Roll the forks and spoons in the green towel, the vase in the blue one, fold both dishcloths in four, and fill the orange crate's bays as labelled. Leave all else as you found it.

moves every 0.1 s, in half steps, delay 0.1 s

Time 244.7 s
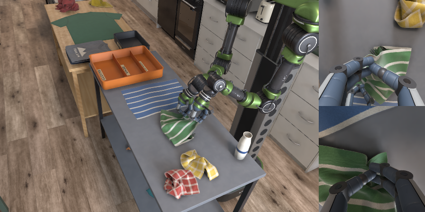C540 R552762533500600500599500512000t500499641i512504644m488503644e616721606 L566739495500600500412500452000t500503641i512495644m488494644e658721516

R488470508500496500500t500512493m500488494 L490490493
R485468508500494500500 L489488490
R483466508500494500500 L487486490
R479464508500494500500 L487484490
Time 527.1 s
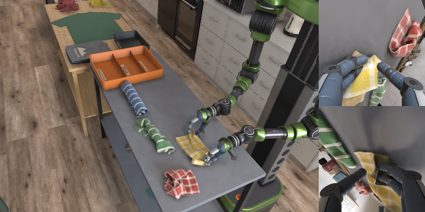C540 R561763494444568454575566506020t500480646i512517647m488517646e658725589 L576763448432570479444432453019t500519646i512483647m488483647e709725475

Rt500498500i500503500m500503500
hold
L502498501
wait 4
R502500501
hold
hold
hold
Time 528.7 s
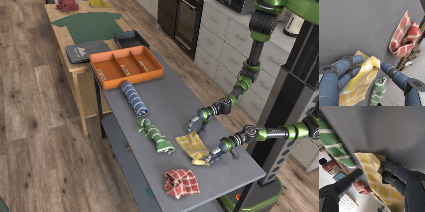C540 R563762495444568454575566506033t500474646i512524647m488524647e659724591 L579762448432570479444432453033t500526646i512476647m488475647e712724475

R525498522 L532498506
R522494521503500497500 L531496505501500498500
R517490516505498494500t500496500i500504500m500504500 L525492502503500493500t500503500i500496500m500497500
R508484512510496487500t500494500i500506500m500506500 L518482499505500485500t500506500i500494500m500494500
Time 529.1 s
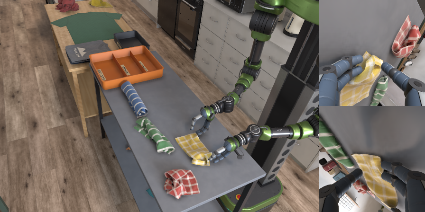C540 R568762499444569454575566506034t500474646i512525647m488525647e662723595 L584762449432570479444432453034t500526646i512475647m488475647e717723475

R498474510513496482500 L510474498508500477500
R489464506518494475500 L502466495510500472500
R484460502521494472500 L496460494515502467500
R483458499523492469500 L494458493516504463500i500499500
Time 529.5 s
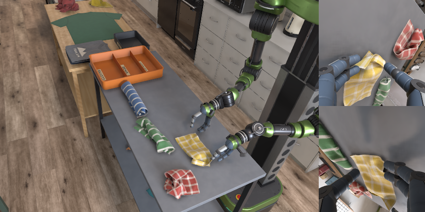C540 R568759501452577458582557512045t500468646i512530647m488530647e663723594 L587758449441579482436441450045t500532646i512470647m488470647e717723476

R484458497523490469500 L494458495514506463500
R483458499524490467500 L495460496514506463500
R485458500525490468500 L495458496514504463500
R485456500525490468500 L496458494514502463500
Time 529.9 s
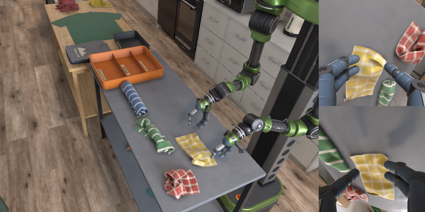C540 R565752502470590468590538522046t500468646i512531647m488531647e656726584 L586752448459591491424461447046t500532646i512469647m488469647e705726476

R485458500522490470500 L496460494514502464500
R488470501515494481500 L497472497511502476500
L500484500506502487500
R501494503503500497500
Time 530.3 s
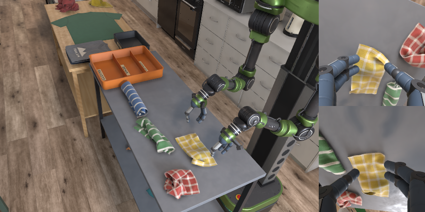C540 R562745502488597479593518531046t500468646i512531647m488531647e645727572 L585745447479598500418482446046t500532646i512469647m488469647e690727473

hold
hold
R489512484497500497500t500505500i500495500m500496500 L483510508501500498500t500495500i500504500m500505500
R474524469494498493500t500512500i500488500m500488500 L463520514502502496500t500487500i500512500m500512500
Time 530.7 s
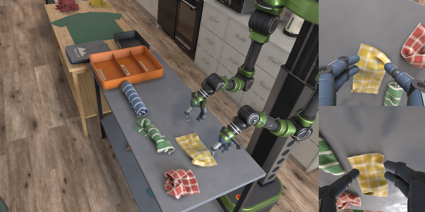C540 R562744502490598481594516531046t500468646i512531647m488531647e644726571 L586744447481598500417484446046t500532646i512469647m488469647e689727473

R466532459491498490500t500513500i500488500m500488500 L450526519501504494500t500491500i500509500m500508500
R464532458491498490500t500513500i500487500m500488500 L448526523501504492500t500491497i500507498m500507498
R464532458491500491500t500507500i500494500m500494500 L450526524501504492500t500497500i500503500m500504500
R466530459492500492500t500509497i500493498m500493498 L450524524503504493500t500491497i500506498m500507498
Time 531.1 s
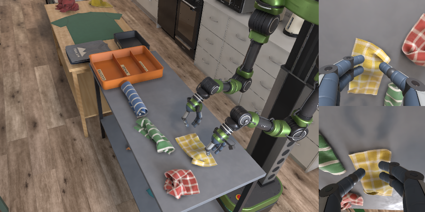C540 R557750495495597477594512532022t500481646i512519647m488519647e638726567 L578749450484599501416487448026t500522646i512478646m488478647e682726472

R466532459491500491500t500504500i500496500m500496500 L451524522502504495500t500482493i500513496m500514496
R466532459491498490500t500503500i500495500m500495500 L451524522502504495500t500498500i500501500m500502500
R468530459492498492500 L453526521501504494500t500507503i500497502m500496502
R472530465494498493500t500511496i500491497m500491497 L459524519501504494500
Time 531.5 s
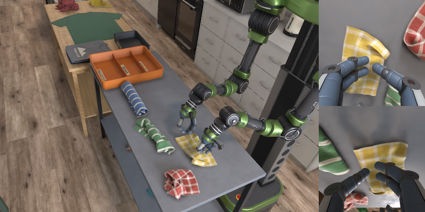C540 R551755488501596472594508532009t500487645i512513647m488513647e632725562 L569753454489599503414492450004t500509641i512487644m488488644e672725471

R480526476495500496500t500501500i500499500m500499500 L469522517m500496501
R488524484 L481520513
R497522492498500499500t500495502 L491518509
R499520497498500499500 L497516507
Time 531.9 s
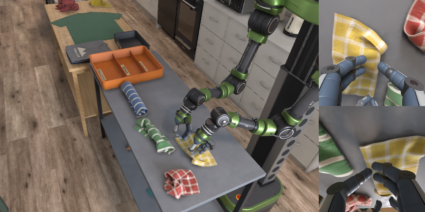C540 R546761482505595469595506532001t500491644i512509646m488509646e627723559 L563758457492600504413495451021t500519646i512482646m488481647e666723471

R502520501 L498514505
R502520501 L498516504
R502518501 L500516504
R502514501 L501516503
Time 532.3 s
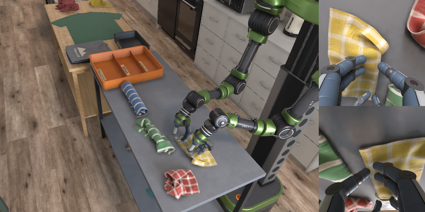C540 R546765482505595469595505532005t500489645i512510647m488511646e627723559 L562761458492600504413495451021t500520646i512481646m488481647e666723471

R502510501 L501512503500500500500
R502506501 L502512501
L503510499
L503510499
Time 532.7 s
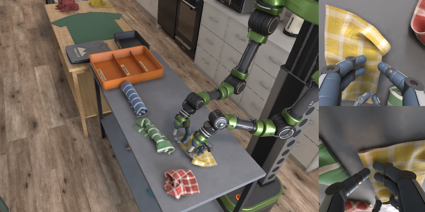C540 R546767482505595469595505532005t500488645i512510647m488511646e627723559 L562764458492600504413495451021t500520646i512481646m488481647e667723471

R502500501 L503510497
L503510497
L503508497
L503508499
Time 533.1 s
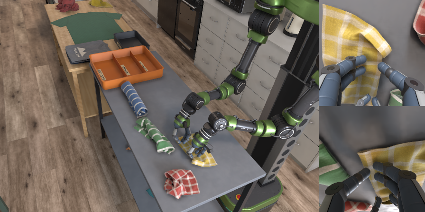C540 R546767482505595469595506532005t500488645i512510646m488511646e627723559 L562766458492600504413495451021t500520646i512481646m488481647e667723471

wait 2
Ri500501500
L502500501
hold
Ri500501501
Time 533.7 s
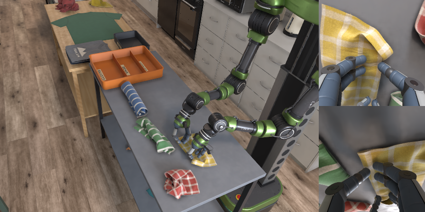C540 R546767482505595469595505532005t500488645i512510646m488511646e627723559 L562767457492600504413495451021t500520646i512481646m488482646e667723471

R502500501 L503500499
R502502501i500502501
R502504501 L504500495
L505500494
L506500492
R500504500 L508500488
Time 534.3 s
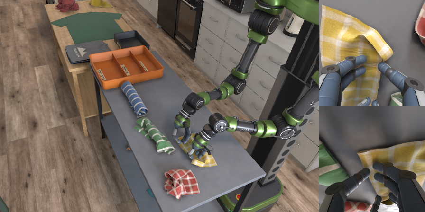C540 R546767482505595469595506532005t500488645i512510646m488511646e627723559 L562767457492600504413495451021t500520646i512481646m488482646e668723471

L508500486
R502504501 L510500483
L510498483
Ri500502502 L509498480
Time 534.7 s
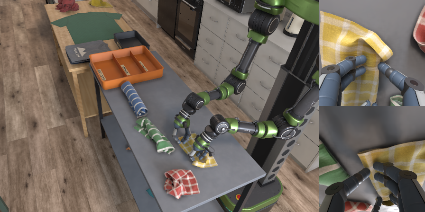C540 R546767482505595469595506532005t500488645i512511646m488511646e627723559 L564767454492600504413495451021t500520646i512481646m488482646e669724471

L509498480
L509498480
L510498483
L510500483
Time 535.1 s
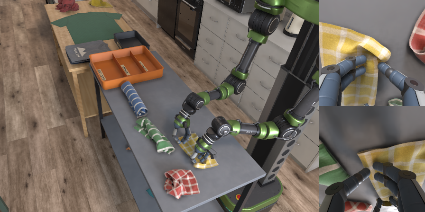C540 R546767482505595469595506532005t500488645i512510646m488511646e627723559 L565767451492600504413495451021t500520646i512481646m488482646e670724470

L511500481
Ri500503502 L509500480
L509500480
L508500482
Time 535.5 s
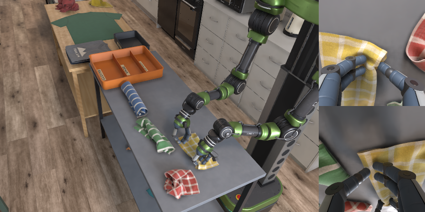C540 R546767482505595469595506532005t500488645i512510647m488511646e627723559 L567767447492600504413495451021t500520646i512481646m488481646e671724469

Ri500504501 L510500483
L510498483
L511498481
L508498482
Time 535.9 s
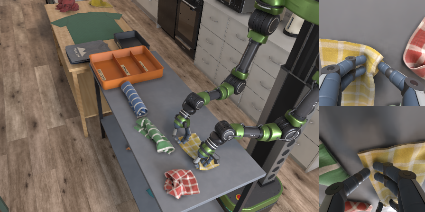C540 R546767482505595469595506532005t500488645i512510646m488511646e627723559 L568767444492600504413495451021t500520646i512481646m488481646e671724469

L506498487
hold
Ri500504502
hold
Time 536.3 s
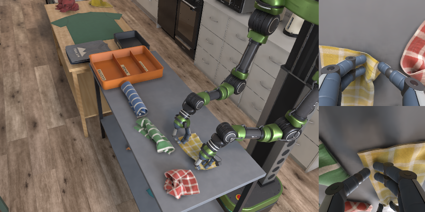C540 R546767482505595469595506532005t500488645i512511646m488511646e627723559 L569767441492600504413495451021t500520646i512481646m488481646e672724468

hold
L503500497
L507502494
L509502491
Ri500504503 L507500490
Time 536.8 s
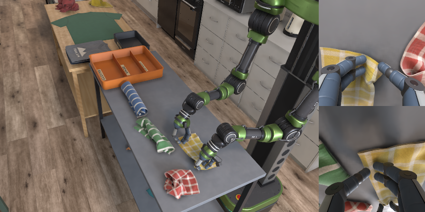C540 R546767482505595469595506532005t500488645i512511646m488511646e627723559 L570768441492600504413495451021t500520646i512481646m488481646e672724468

L508500488
L508500488
L508500488
L507500490
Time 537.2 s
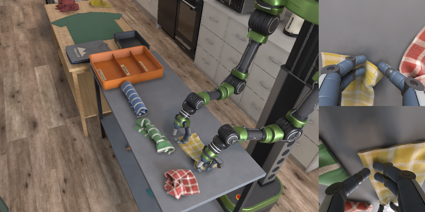C540 R546767482505595469595506532005t500488645i512510647m488511646e627723559 L571768438492600504413495451021t500520646i512481646m488481646e673725468

L507498490
L507496490
L508494492
L508490497
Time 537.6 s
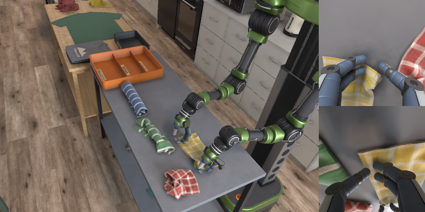C540 R546767482505595469595506532005t500488645i512510647m488511646e627723559 L572767436492600504413495451021t500520646i512481646m488481646e673725468

L509488500
Ri500505501 L508486501
L506484505
L504480511t500504500i500496500m500496500
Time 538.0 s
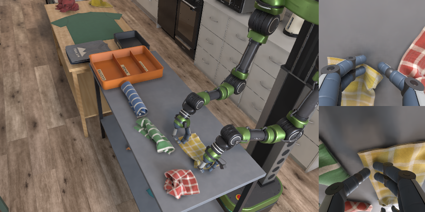C540 R546767482505595469595506532005t500488645i512510647m488511646e627723559 L573765436492600504413495451021t500520646i512481646m488481646e674725468

L502476521t500509500i500491500m500491500
L500472530
Ri500504502 L498468539
L496464544
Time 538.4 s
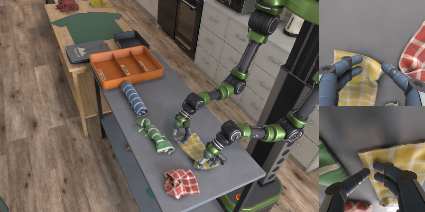C540 R546767482505595469595506532005t500488645i512511646m488511646e627723559 L573761440492600504413495451037t500527646i512474647m488474646e675725469

L495464546
L496464544
L497476531
Ri500504503
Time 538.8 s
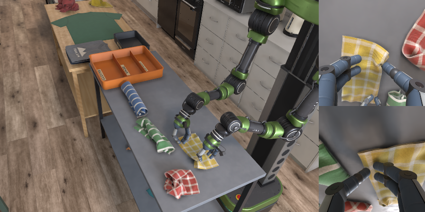C540 R546767482505595469595506532005t500488645i512511646m488511646e627723559 L572755448492600504413495451039t500529646i512473647m488473646e674725470

hold
hold
hold
L489510510501492498500t500495500i500504500m500504500
L477522523501482494500i500505500m500505500
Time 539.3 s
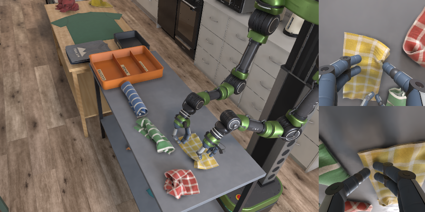C540 R546767482505595469595506532005t500488645i512510647m488511646e627723559 L572754449492600504413495451039t500528646i512473647m488473646e673725470

Ri500505502 L469530530501476494500t500495500i500505500
L468530532499474493500t500494500i500505500m500505500
L471530531501476494500i500505500m500505500
L475526526501480494500t500492498i500505499m500505499
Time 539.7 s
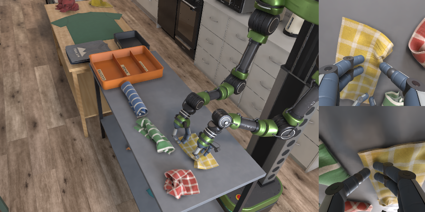C540 R546767482505595469595506532005t500488645i512511647m488511646e627723559 L567760454496600503421499439026t500522646i512479647m488478646e668724471

L483524519500484496500t500499500i500502500m500502500
Ri500505501 L488522512499490497500
L495518506
R502504501 L498516504500498500500
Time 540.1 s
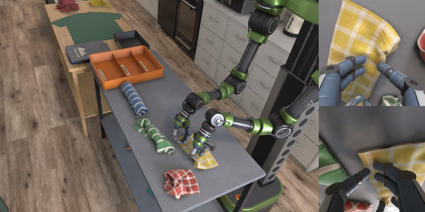C540 R546767482505595469595506532005t500488645i512511647m488511646e627723559 L564764457498600503427501432021t500519645i512481646m488481646e663722472

L499514502
R504502502 L502512501
R505502498i500504502 L503508497
R507502494 L507504494
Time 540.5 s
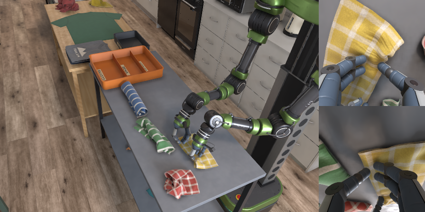C540 R546767482505595469595506532006t500488645i512511646m488511646e627723559 L563767457498600503427501432021t500519646i512481646m488481646e663722472

R512502488 L510502487
R515502481 L515500481
R520502474i500503502 L518500473
R523502469 L522500470
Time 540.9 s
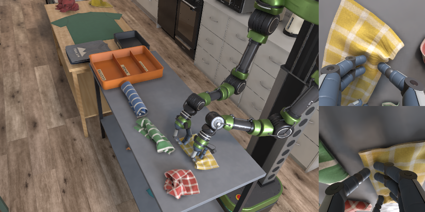C540 R547767480505595469595506532006t500488645i512512647m488511646e627723558 L565767455498600503427501432021t500519646i512481646m488481646e664722472

R524504467 L523500469
R524504467 L524500467
R525504468i500503501 L524500467
R525504468 L524500467
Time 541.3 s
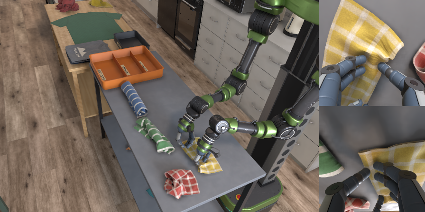C540 R551767474505595469595506532006t500488645i512511647m488511646e628723556 L569767449498600503427501432021t500519646i512481646m488481646e667723470

R525504468 L523498469
R525502468i500503502 L523498469
R525502468 L523500469
R526502466 L523500469
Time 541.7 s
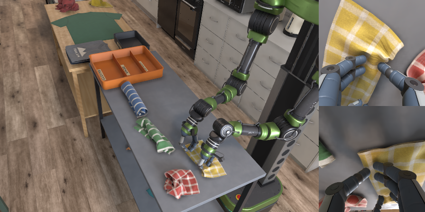C540 R555767468505595469595506532005t500488645i512510647m488511646e628722554 L573767443498600503427501432021t500519646i512481646m488481646e670724469

R524504465 L523498469
R524504467 L523498469
R524504467i500504501 L524498467
R525504468 L523500469
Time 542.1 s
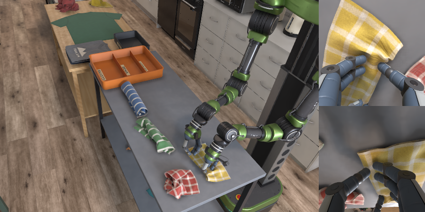C540 R559767462505595469595506532005t500488645i512510647m488511646e628722552 L576767437498600503427501432021t500519646i512481646m488481646e673725469

R525504468 L523500469
R525502468 L523500469
R525502468i500505502 L523498469
R524502467 L523498469
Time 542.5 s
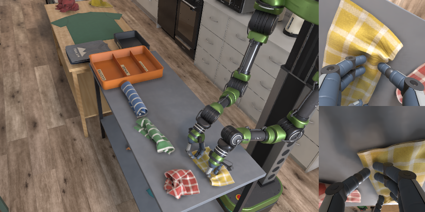C540 R562767456505595469595506532005t500488645i512510646m488511646e628721549 L580768431498600503427501432021t500519646i512481646m488481646e675725468

R523504469 L524498467
R525504468 L523500469
R525504468 L523500469
R525504468 L523500469
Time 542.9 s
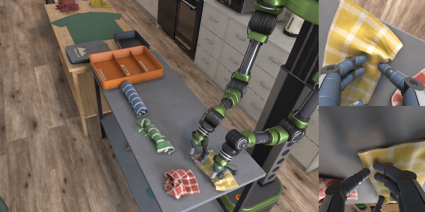C540 R566767450505595469595506532005t500488645i512511646m488511646e628720546 L584767425498600503427501432021t500519646i512481646m488481646e677725468

R525504469 L523498469
R522504470 L522498470
R516504479 L515498481
hold
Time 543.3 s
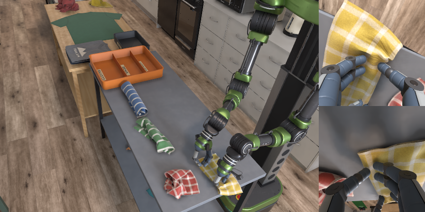C540 R570767445505595469595506532005t500488645i512511646m488511646e628719542 L588767420498600503427501432021t500519646i512481646m488481646e678725467

hold
hold
R504504502
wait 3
L504484495504496502500t500505500i500496500m500496500
